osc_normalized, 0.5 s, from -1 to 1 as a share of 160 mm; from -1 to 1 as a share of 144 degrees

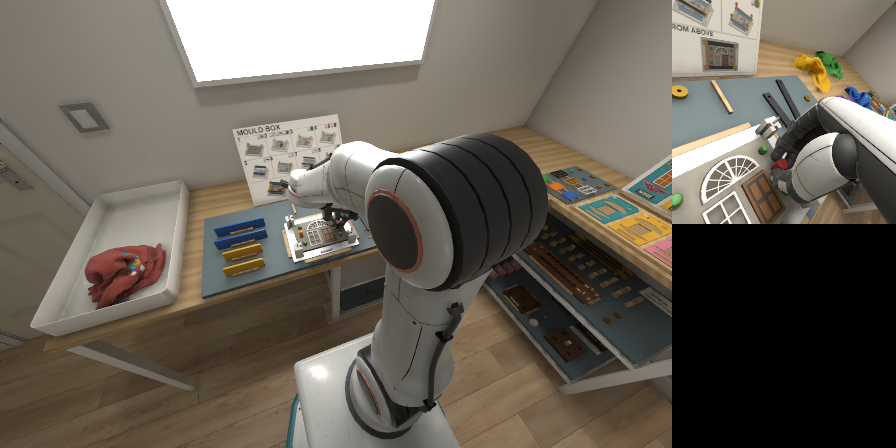R 547 -65 64, 3 -3 -100, 50 -87 4, 9, tips 21 51 176, 34 81 178, 8 80 178, -14 61 79, -31 60 72. Base. Camera 16 130 669, 64 -23 -74, -34 -94 0

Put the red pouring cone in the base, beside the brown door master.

[0.000, 0.000, 0.000, 0.000, 0.000, 0.000, 0.76, 0.001, -0.049, 0.008, 0.006, 0.041, 0.008, 0.000, 0.044, 0.006, 0.000, 0.000, 0.000, 0.000, 0.000, 0.000, 0.000, 0.000, 0.000]
